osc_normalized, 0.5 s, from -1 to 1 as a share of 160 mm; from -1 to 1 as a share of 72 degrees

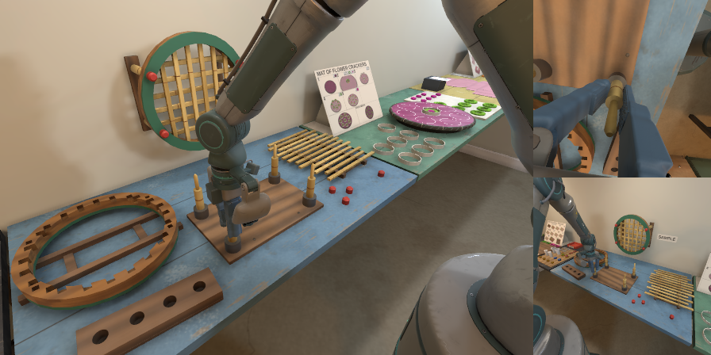R 489 272 79, -1 -1 -100, -100 -1 1, 20. Base. Camera 60 455 516, 71 -45 -54, -53 -85 0

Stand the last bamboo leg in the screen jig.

[0.000, 0.004, -0.003, 0.006, 0.000, 0.000, 0.21, 0.000, 0.000, 0.000]
